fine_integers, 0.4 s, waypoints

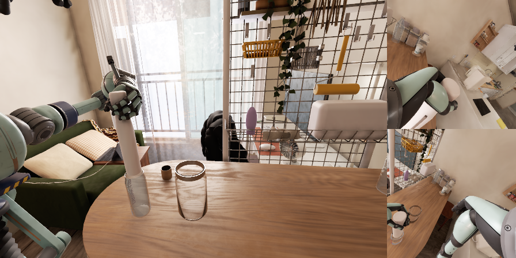R 378 70 596, 0 0 -100, 100 0 0, 96, tips 15 -12 123, 21 106 124, 4 106 125, -13 107 122. L 394 196 386, -19 -92 -36, -98 16 11, 5, tips 14 -32 123, 21 -53 124, 4 -51 124, -13 -63 121. Camera 692 -226 485, -17 92 -34, 98 16 -6
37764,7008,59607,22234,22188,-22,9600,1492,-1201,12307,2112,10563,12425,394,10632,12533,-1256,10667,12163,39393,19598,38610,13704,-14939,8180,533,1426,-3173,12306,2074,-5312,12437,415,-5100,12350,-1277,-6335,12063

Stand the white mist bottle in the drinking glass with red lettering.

37733,6953,59631,22233,22189,-4,9600,1492,-1200,12307,2112,10562,12425,393,10631,12533,-1256,10666,12164,39426,19620,27774,13731,-14962,8163,0,1610,-4008,12075,2032,-4676,12220,414,-5132,12338,-1270,-6219,12025
